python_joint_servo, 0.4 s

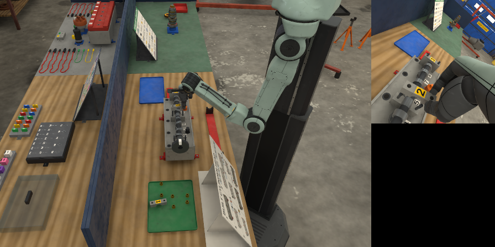R joints 75 3 117 -34 -100 54, 93 -456 235, 0 -1 -100, -78 -62 1, 3, tips 20 42 148, 21 74 150, 8 54 76, -13 52 67. Torso joints 838. Base. Camera 1145 248 1247, -62 -41 -67, -56 83 2
arm.servo_j([1.311, 0.054, 2.035, -0.597, -1.751, 0.946])
arm.gripper.move(0.003)
arm.move_thumb(0.020, 0.042, 0.148)
arm.move_index(0.021, 0.074, 0.150)
arm.move_middle(0.008, 0.054, 0.076)
arm.move_ring(-0.013, 0.052, 0.067)
torso.move(0.838)
base.move(0.000, 0.000, 0.000)

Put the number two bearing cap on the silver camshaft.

arm.servo_j([1.309, 0.035, 2.039, -0.588, -1.727, 0.999])
arm.gripper.move(0.000)
arm.move_thumb(0.024, 0.076, 0.133)
arm.move_index(0.028, 0.040, 0.134)
